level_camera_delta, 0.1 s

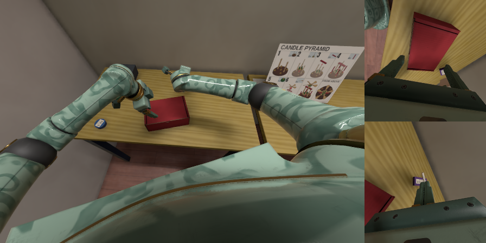R 8 458 534, 5 60 80, 25 -78 57, 0. L -137 448 341, 25 93 27, -26 -20 95, 101. Base. Camera 1417, 0 87 49, 100 0 0

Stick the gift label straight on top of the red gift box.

R498501501500500500501 L498501501500500500500 B474486478
